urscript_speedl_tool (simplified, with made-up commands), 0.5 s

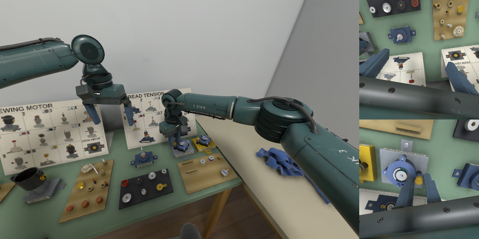R -22 379 391, 1 100 0, -77 1 -64, 22. L -223 226 337, 0 100 0, -100 0 7, 110. Base. Camera 439, 0 55 84, 100 0 0

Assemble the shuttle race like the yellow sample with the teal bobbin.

right: speedl(in_tool([0.000, 0.000, 0.000, 0.00, 0.00, 0.24]), a=5)
right: rq_move(255)
left: speedl(in_tool([0.000, 0.000, 0.000, 0.00, 0.00, 0.00]), a=5)
left: rq_move(0)
set_base([0.000, 0.000, 0.000])
